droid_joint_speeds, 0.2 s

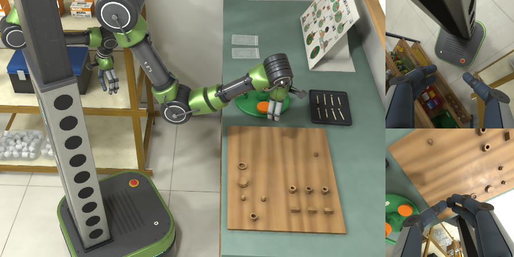R joints 34 17 108 36 -108 124, 496 -443 1025, -5 -5 -100, -78 -62 7, 7, tips 0 -13 145, 12 11 146, -12 10 146. L joints -6 -48 128 -15 -95 -73, 116 188 827, -9 -39 -92, -24 90 -36, 49, tips 0 34 146, 12 -32 146, -12 -33 147. Torso joints 692. Base. Camera -291 -1390 2118, 33 64 -69, 89 -46 -1

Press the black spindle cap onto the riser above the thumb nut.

[-0.53, 0.10, -0.08, 0.03, -0.05, -0.01, 1.00, 0.000, 0.000, 0.000, 0.000, 0.000, 0.000, 0.000, 0.000, 0.000, 0.00, 0.00, 0.00, 0.00, 0.00, 0.00, 0.61, 0.000, 0.000, 0.000, 0.000, 0.000, 0.000, 0.000, 0.000, 0.000, 0.000, 0.000, 0.000, 0.00]
